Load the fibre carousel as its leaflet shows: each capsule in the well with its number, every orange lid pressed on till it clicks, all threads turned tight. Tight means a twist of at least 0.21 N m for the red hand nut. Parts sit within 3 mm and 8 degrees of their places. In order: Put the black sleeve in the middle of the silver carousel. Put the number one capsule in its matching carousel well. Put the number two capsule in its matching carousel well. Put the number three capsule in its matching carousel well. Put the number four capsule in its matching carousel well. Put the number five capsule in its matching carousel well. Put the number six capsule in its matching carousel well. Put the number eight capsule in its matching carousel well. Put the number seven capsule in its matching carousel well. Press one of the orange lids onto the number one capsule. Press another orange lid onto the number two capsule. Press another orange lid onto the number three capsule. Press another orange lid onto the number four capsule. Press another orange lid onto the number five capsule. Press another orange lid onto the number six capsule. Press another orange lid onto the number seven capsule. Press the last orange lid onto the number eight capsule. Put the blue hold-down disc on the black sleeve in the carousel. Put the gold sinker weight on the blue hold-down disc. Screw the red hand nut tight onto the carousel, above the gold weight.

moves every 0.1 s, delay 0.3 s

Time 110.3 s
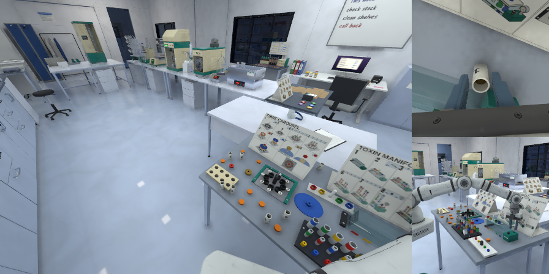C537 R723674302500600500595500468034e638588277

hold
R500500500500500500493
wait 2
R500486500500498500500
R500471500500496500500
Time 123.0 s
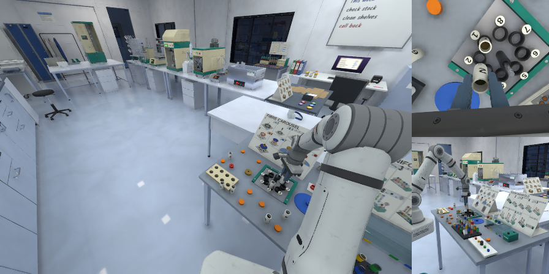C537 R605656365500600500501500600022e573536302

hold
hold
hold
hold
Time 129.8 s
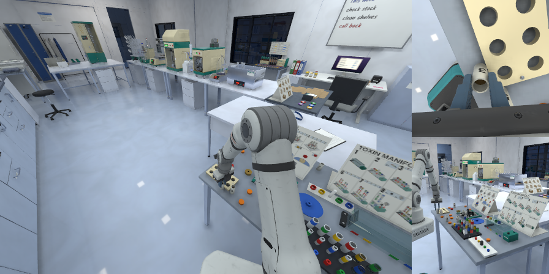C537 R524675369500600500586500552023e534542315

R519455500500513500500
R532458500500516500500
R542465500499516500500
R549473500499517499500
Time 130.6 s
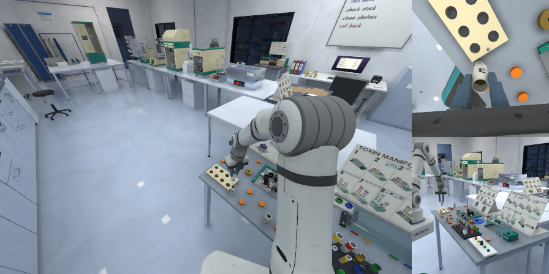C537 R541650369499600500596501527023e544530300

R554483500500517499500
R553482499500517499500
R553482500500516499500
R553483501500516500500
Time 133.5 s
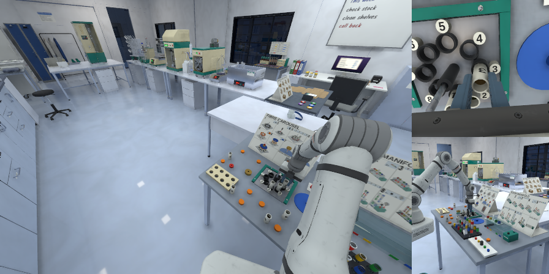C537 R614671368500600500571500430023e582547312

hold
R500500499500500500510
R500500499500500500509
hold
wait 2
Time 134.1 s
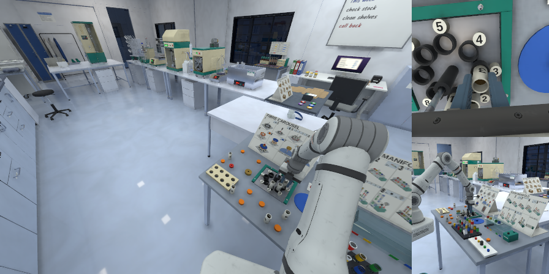C537 R614673368500600500571500430023e582548313

hold
hold
hold
hold
hold
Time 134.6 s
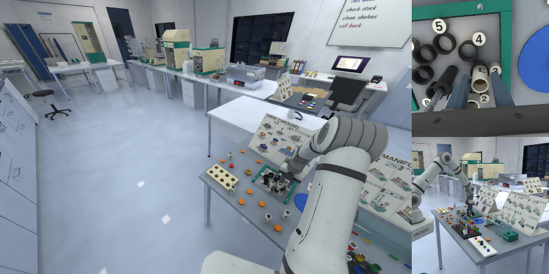C537 R614673368500600500571500430032e582548313

R500486500
R500471501500500500503
R499456501500497500500
R498450502500494500500
R495446505500493500500
R492446507500492500500
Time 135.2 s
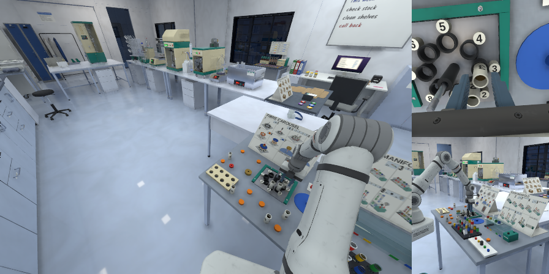C537 R614670368500600500571500430032e581545310

R485450513500492500500
R478457519499492500500
R469473527499492500500
R463489533500492500500
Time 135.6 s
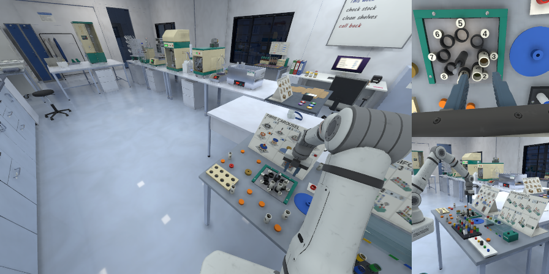C537 R612647370500600500577500437035e575537303

R461505535500492500500
R461515535500492500500
R461520534500492501500
R461520534500492501500
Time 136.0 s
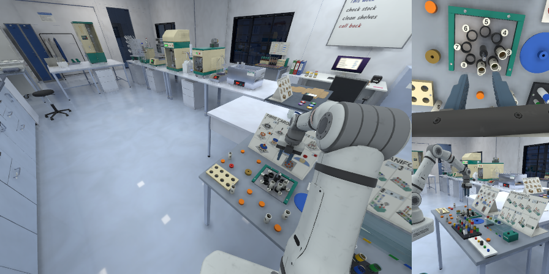C537 R601634380500600500584500446035e568536304

R461520534501492500500
R461520534501493500500
R461520533501493500500
R462520533500492501500
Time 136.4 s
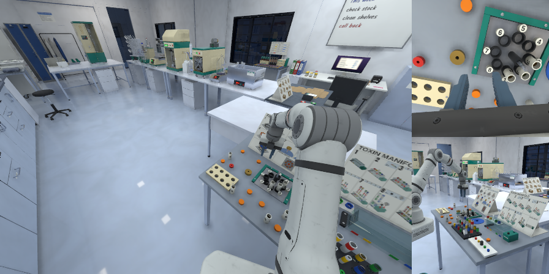C537 R585641394500600499590500456035e563542314

R462520534500492501500
R462520534500492500500
R461521534501492500500
R462522532501492500500
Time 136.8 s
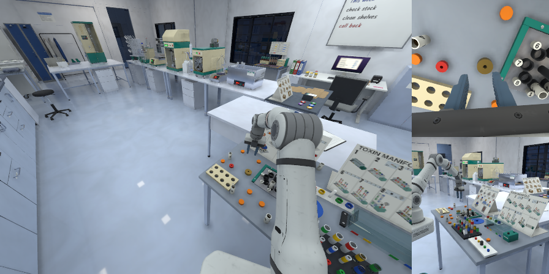C537 R569649408500600500594500466035e557552325

R466523529501493500500
R471523525500494500500
R480521518501495501500
R488517511501496501500
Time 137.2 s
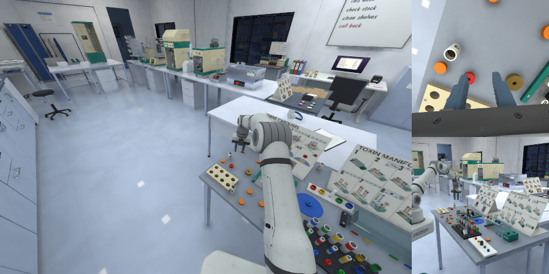C537 R553658422500600500597500477035e550565336

R495509504
R498503501
hold
hold
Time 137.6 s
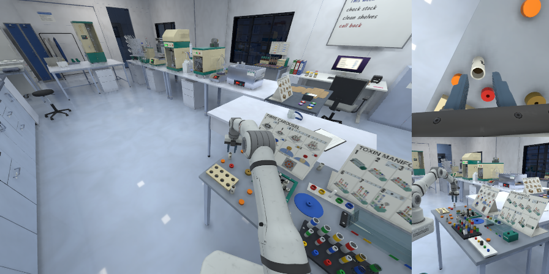C537 R544666430500600500599500484035e545577342

hold
R500508500
R501516500
R501519500
R500515500
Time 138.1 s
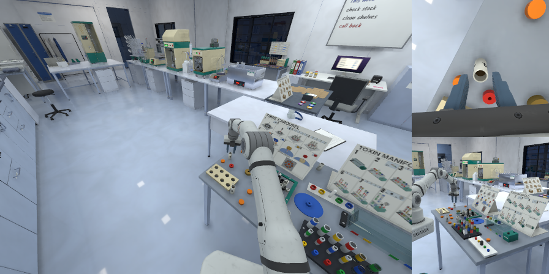C537 R544667430500600500599500484035e545578343

R500508499
hold
hold
R500499500500500500482
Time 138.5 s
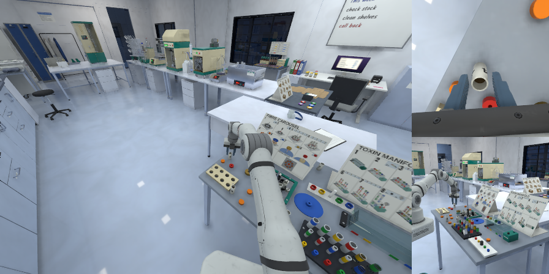C537 R544674430500600500599500484035e545581344

hold
hold
hold
hold
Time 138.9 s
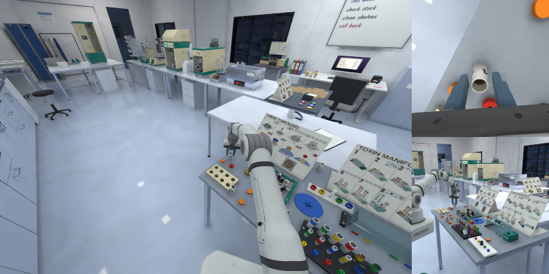C537 R544674430500600500599500484035e545581344

hold
R500500500500500500494
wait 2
R503486498
R507472495500499500500
R519462487
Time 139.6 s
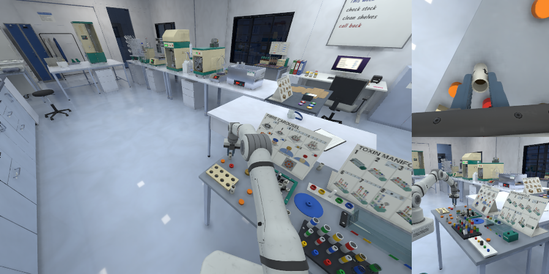C537 R544674430500600500599500484022e545582344

R530464478500498500500
R538467472500498500500
R541471469499498500500
R543474469499498499500
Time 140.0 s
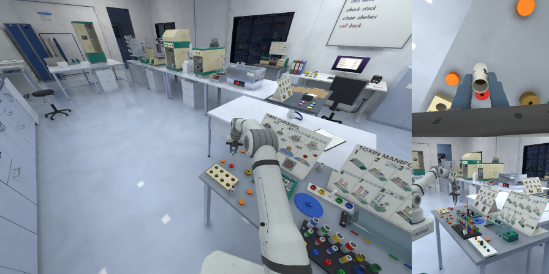C537 R548666428500600500599500485022e547574341

R544476469499498499500
R544477468500498500500
R544477468500498500500
R544477469499498500500
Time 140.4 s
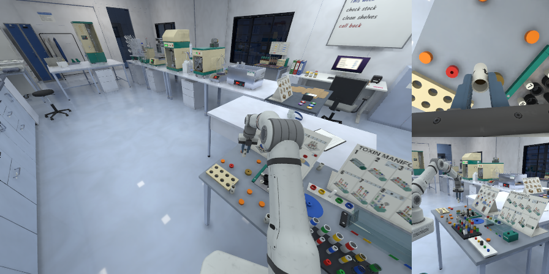C537 R566652414500600500599500489022e555559331

R543477469499498500500
R543477469500498500500
R544477468500498500500
R545480468499498500500
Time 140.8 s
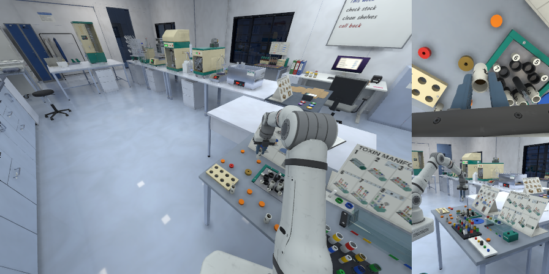C537 R584643402500600500600500492022e563548321

R545488468499498499500
R542505470500497499500
R537524473
R527541480500498500500
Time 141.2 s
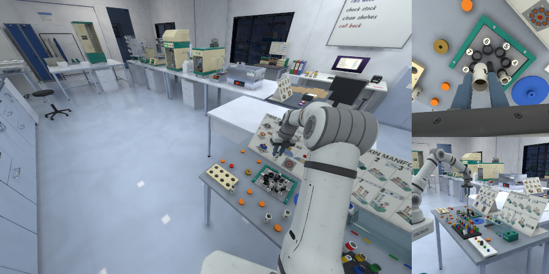C537 R602635389499600500600501494022e570541311

R518551487499498500500
R510551493
R505547496500498500500
R502536498
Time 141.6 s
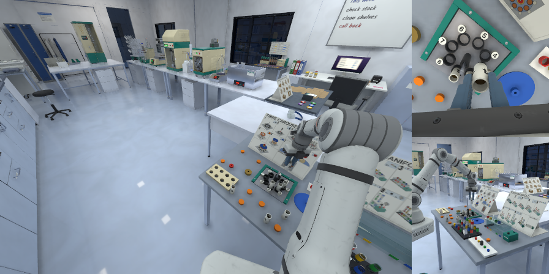C537 R616646379500600500600500498022e577541307

R500526499
R500513499
hold
R500500500
